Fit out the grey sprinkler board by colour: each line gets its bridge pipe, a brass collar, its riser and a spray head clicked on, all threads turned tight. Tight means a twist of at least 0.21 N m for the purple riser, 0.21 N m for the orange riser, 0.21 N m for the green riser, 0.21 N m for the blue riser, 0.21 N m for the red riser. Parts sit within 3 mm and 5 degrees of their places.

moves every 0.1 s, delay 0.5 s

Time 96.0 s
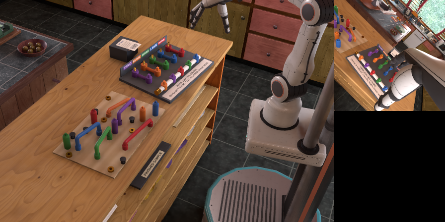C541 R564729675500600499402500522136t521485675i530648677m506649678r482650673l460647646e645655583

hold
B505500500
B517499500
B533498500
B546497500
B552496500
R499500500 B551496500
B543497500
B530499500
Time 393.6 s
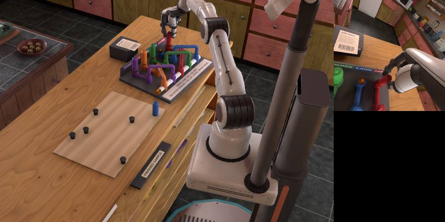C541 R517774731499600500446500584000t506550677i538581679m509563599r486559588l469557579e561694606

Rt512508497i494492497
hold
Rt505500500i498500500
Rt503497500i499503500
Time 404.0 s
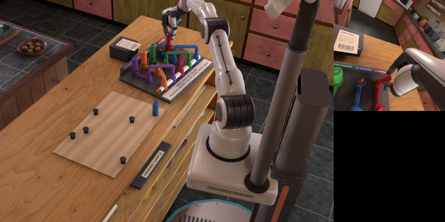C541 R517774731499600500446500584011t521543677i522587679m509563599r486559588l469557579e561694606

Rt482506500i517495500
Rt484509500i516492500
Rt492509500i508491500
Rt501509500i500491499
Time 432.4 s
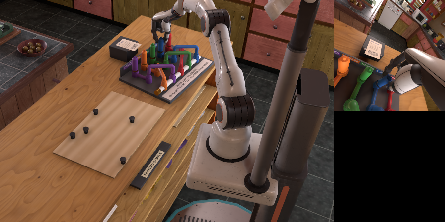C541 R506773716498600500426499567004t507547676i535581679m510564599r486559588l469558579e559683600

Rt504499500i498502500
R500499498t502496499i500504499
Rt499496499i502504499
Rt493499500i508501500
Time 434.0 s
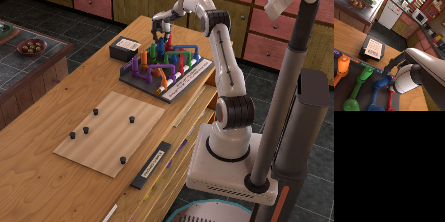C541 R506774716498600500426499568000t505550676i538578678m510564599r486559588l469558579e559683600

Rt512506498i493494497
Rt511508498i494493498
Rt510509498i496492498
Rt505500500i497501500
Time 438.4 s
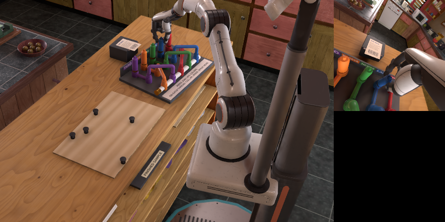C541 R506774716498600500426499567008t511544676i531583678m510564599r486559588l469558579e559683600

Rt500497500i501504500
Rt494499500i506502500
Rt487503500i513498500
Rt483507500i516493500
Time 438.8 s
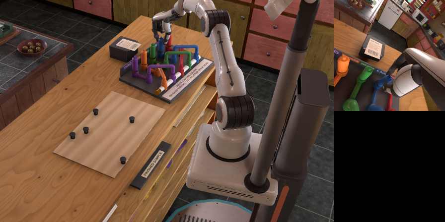C541 R506774716499600501426498567012t520542677i523586678m510564599r486559588l469558579e559683600

Rt487509499i512491499
Rt495509499i504492499
Rt503509499i497491498
Rt507509499i494491498
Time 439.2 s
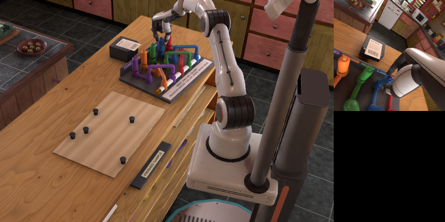C541 R506774716499600501426499567017t518539677i527589678m510564599r486559588l469558579e559683600

Rt509506500i496494499
Ri496495499
Rt509504500i496495498
Rt509504499i494496498
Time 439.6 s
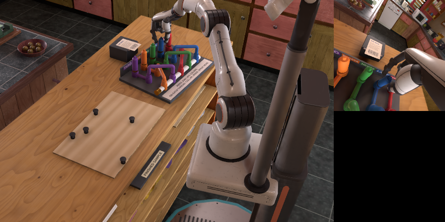C541 R506774716499600500426499567002t503548676i540579678m510564599r486559588l469558579e559683600

Rt511504498i493496497
Rt512505498i492496497
Rt513506498i493494497
Rt512508498i494493498
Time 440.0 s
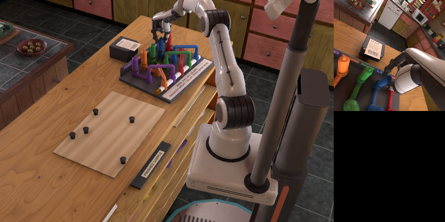C541 R506773716498600501426499568001t507549677i537579678m510564599r486559588l469558579e559683600

Rt510509498i495492498
Rt505500500i497501500
R500499498t503497499i499503499
Rt502496499i501504499
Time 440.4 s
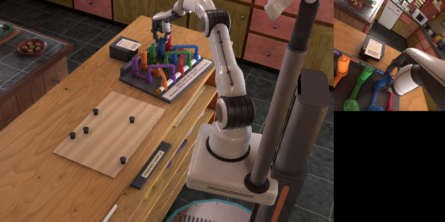C541 R506774716498600500426499567009t513543676i529584678m510564599r486559588l469558579e559683600

Rt497498499i504503499
Rt489501500i510500500
Rt484506500i515495500
Rt484509500i514491500
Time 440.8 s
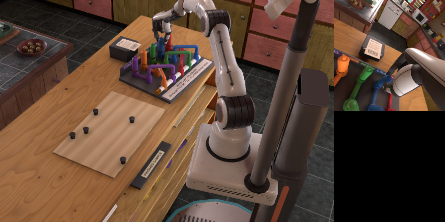C541 R506774716498600501426498567013t520541677i522586679m510564599r486559588l469558579e559683600

Rt492509500i507491500
Rt501509500i500491499
Rt507509499i495491498
Rt508509499i495492498
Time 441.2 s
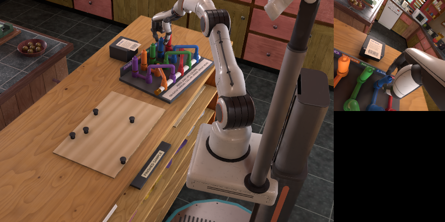C541 R506774716499600501426499567016t514539676i530589678m510564599r486559588l469558579e559683600

Rt508505500i496495499
Rt509504500i496495498
Rt510504499i494496498
Rt511504498i493496497
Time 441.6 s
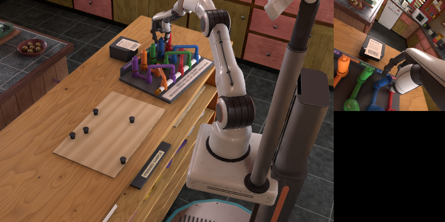C541 R506774716499600500426499568000t504549676i540578678m510564599r486559588l469558579e559683600

Rt512505498i492496497
Rt513506498i493495497
Rt512507498i493494497
Rt511508498i495492498
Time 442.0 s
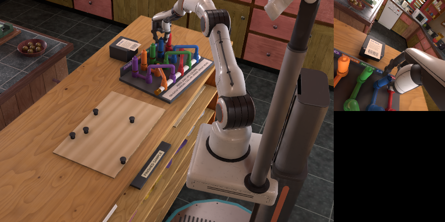C541 R506774716498600501426499567002t506548677i537579678m510564599r486559588l469558579e559683600

hold
Rt504499500i499502500
Rt502496500i499505500
Rt500497499i502504499
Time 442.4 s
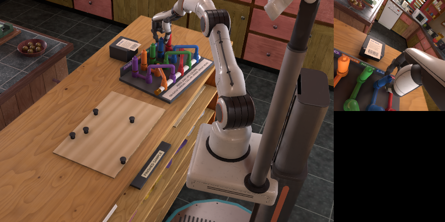C541 R506774716498600501426499567010t515543676i528585678m510564599r486559588l469558579e559683600

Rt492499500i507501500
Rt486504500i514496500
Rt483508500i515492500
Rt489509500i511491500
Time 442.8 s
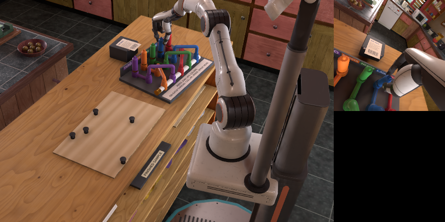C541 R506774716498600501426498567014t521541677i523587678m510564599r486559588l469558579e559683600

Rt497509499i503492499
Rt504509499i496491498
Rt508509499i494491498
Rt508506500i495494499
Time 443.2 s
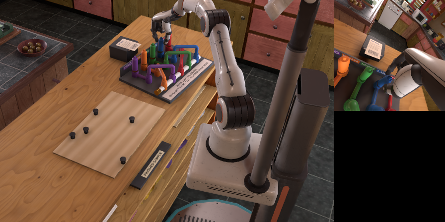C541 R506774716499600500426499567014t510541677i534587678m510564599r486559588l469558579e559683600

Rt509505500i496495498
Rt509505499i495496497
Rt510505499i494496497
Rt512504498i493496497
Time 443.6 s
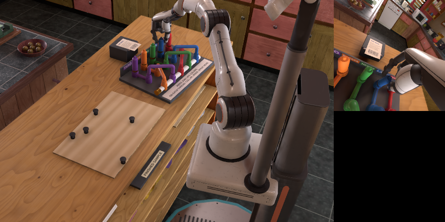C541 R506774716499600500426499568000t504550676i539578678m510564599r486559588l469558579e559683600

Rt513505498i493495497
Rt513506498i493494498
Rt512508498i494493498
Ri496492498
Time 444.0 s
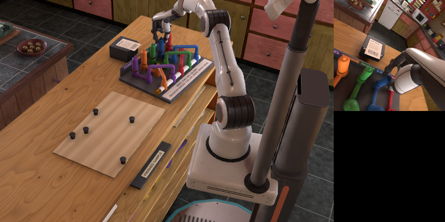C541 R506774716499600500426499567004t507547676i536580678m510564599r486559588l469558579e559683600

Rt504500499i497501499
Rt502497499i499504499
Rt501496500
Rt496498500i505502500
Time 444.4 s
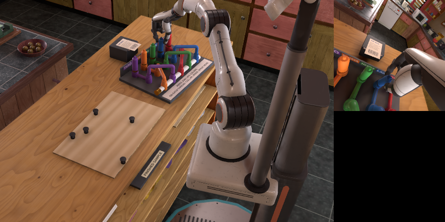C541 R506774716499600501426499567011t516542676i527585678m510564599r486559588l469558579e559683600

Rt488502500i511498500
Rt483507500i515494501
R501500499t485509500i513492500
Rt494509500i506492500
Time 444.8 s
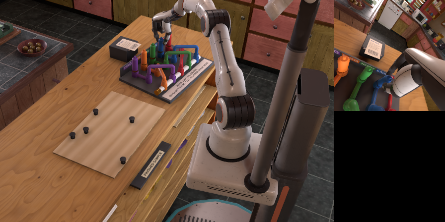C541 R506774716498600501426499567014t521540676i523587678m510564599r486559588l469558579e559683600

Rt502509499i499491498
Rt508510499i495490498
Rt508506500i495493498
Rt508505500
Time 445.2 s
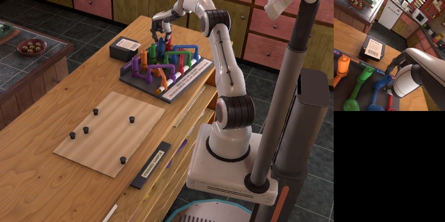C541 R506774716499600500426499567011t506542676i537586679m510564599r486559588l469558579e559683600

Rt509504500i495495498
Rt510504499i494496498
Rt511504498i493496497
Rt512504498i493495497
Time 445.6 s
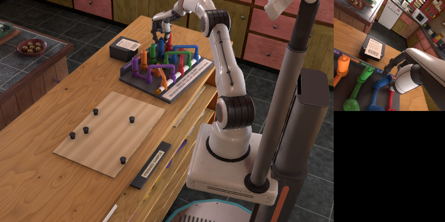C541 R506774716499600500426499568000t504550676i539578678m510564599r486559588l469558579e559683600

Rt512506498i493494497
Rt512507498i494493497
Rt511508498i495492498
Rt506500500i496500500
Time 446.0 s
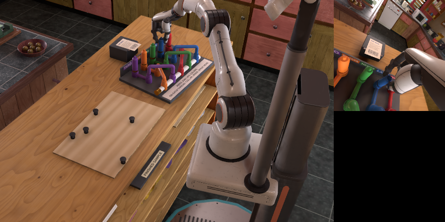C541 R506774716498600500426499567004t508547677i534581679m510564599r486559588l469558579e559683600

Rt503498500i498502500
Rt502496499i500504499
Rt498497499i503503499
Rt491500500i509501500
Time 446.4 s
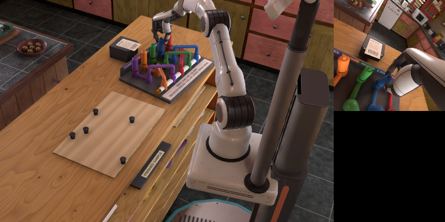C541 R506774716499600500426499567011t516543677i526585678m510564599r486559588l469558579e559683600

Rt484505500i514496500
Rt484509500i515492500
Rt490509500i509491500
Rt499509500i501491499
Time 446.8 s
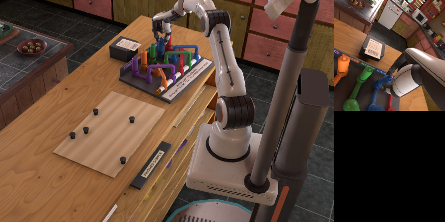C541 R506774716498600500426499567016t522539676i523588678m510564599r486559588l469558579e559683600

Rt506509499i496491498
Rt508509499i495491498
Rt508505500i496494499
Rt508504500i495495498
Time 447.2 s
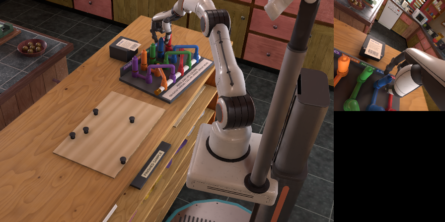C541 R506774716499600500426499567008t504544676i540584678m510564599r486559588l469558579e559683600

Rt509504499i494496497
Rt511504498i494496497
Rt512505498i493496497
Rt513505498i493495497
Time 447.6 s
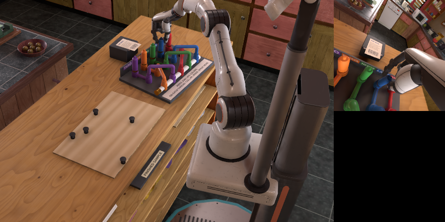C541 R506774716498600500426499568000t505550676i539578678m510564599r486559588l469558579e559683600

Rt513507498i493494497
Rt511508498i494492498
Rt509509498
Rt504499500i497501500
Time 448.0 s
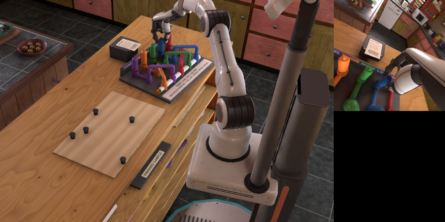C541 R506774716499600500426499567006t509546676i534582678m510564599r486559588l469558579e559683600

Rt502496499i499504499
Ri501504499
Rt494499500i506502500
Rt487503500i513498500
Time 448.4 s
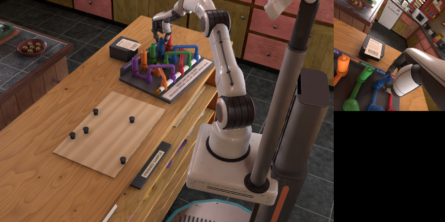C541 R506774716498600501426499567011t519542676i524586678m510564599r486559588l469558579e559683600

Rt483507500i516493500
Rt488509500i512491500
Rt495509500i504492500
Rt503509500i497491499
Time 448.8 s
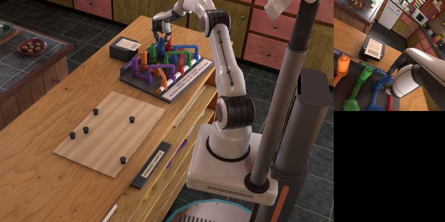C541 R506774716498600501426498567016t521539676i523589678m510564599r486559588l469558579e559683600

Rt507509499i494490497
Rt508506500i495493498
Rt508505500i495494498
Rt508504499i495495498
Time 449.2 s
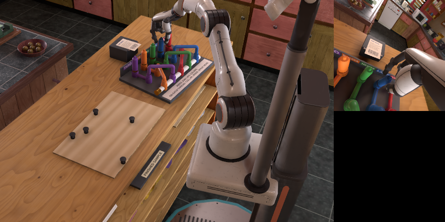C541 R506774716499600500426499567006t503546676i541582678m510564599r486559588l469558579e559683600

Rt510503499i495496498
Rt511503498i493496497
Rt513504498i493496497
Rt514505498i493495497
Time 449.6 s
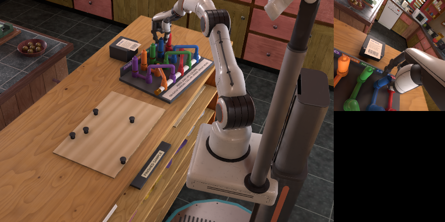C541 R506774716499600500426499567000t505550676i538578678m510564599r486559588l469558579e559683600

Rt515506499i494493498
Ri495493498
Rt511507499
Rt509501499i499497498
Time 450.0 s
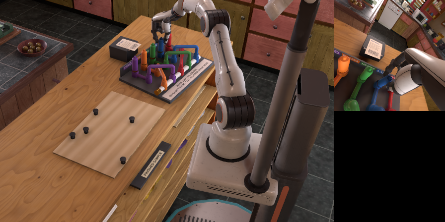C541 R506774716498600500426499567006t508546676i532582678m510564599r486559588l469558579e559683600

Rt507495500i499503499
Rt507494501i500505500
Ri500503500
Rt501498500
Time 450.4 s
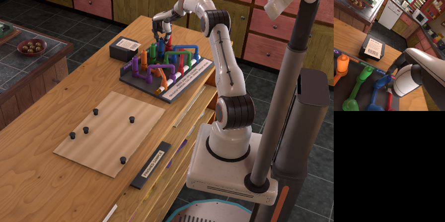C541 R506774716499600501426498567009t514544676i524585679m510564599r486559588l469558579e559683600

hold
hold
Rt500501500i500501500m500500501
Rt500503501i499503500m499498506r500498504l500499502
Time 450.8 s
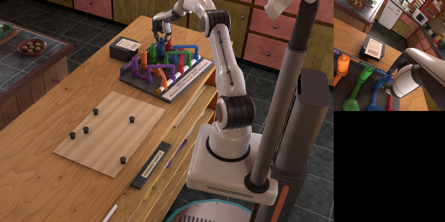C541 R506774716498600501426498567017t521539676i523589678m510564599r486559588l469558579e559683600

Rr500498505
Rt499501500i499499500m499499505r499499505l501498505
Rt499505500i499496500
Rt500506500i500496500m500500501r500500501
Rt500501500i500495500
Rt500499499i500495500
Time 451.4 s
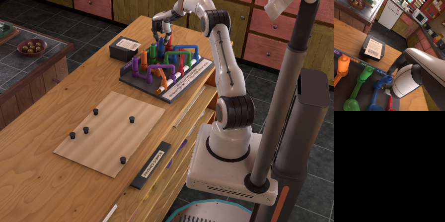C541 R506774716499600500426499568017t522539677i522591678m509563602r486558590l469557581e559683600

Ri500498500
Rt501518496i502487496m500500498r500500498l500500498
Rt503535489i505472488m500499495r500500496l500500496
R501499499500501500500t505548481i508459480r500500496l501500496
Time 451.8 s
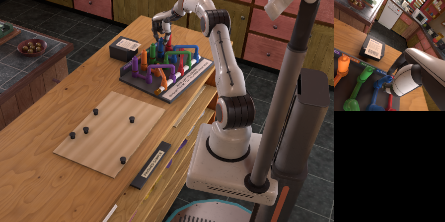C541 R506774716499600500426499568012t521542677i522588678m509562605r486557594l470556585e559683600

R500499498500506500500m500500495r500500496l501501496
R501498498500512500500m500500495r500500496l501501496
R501498498500515500500r500500496
R501499498500516500500i508459480m500500496r500501496l500501497
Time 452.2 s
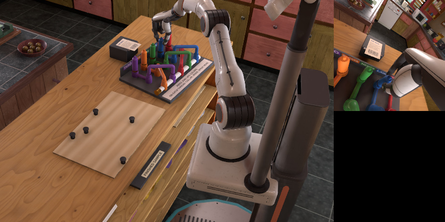C541 R506774716499600500426499568010t521542676i522585678m509562604r486557593l470556584e559683600

R501499499500516500500t509545481m500500496r500501496l500501497
R501498499500516499500
R502498499500516499500t514545481m500500496r499501496l500501497
R502498499501517499500
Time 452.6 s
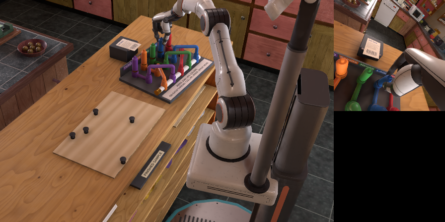C541 R506774715498600500435499576008t519544676i523585678m509562598r486557587l470557578e558679597

R502498499501517499500t516545481m500501497r499502498l500501498
R502498499500516499500
R502498499500512499500t518545481m500502498r500502499l500501499
R502498499500509499500
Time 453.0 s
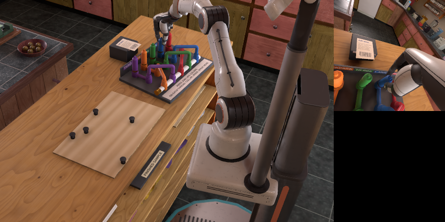C541 R506774715498600499455500589008t514545676i523585678m509562594r486558583l470558575e556676594

R502498499500507499500
R502498499500506499500t521545481i507461481r499501499
R501498499500498500500
Rt523546481
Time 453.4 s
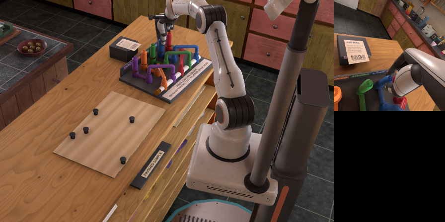C541 R506774715498600500477500597008t512545676i523585678m509563590r486559580l469559573e553675593

hold
hold
Rt524546480
Rt513524493i503479492
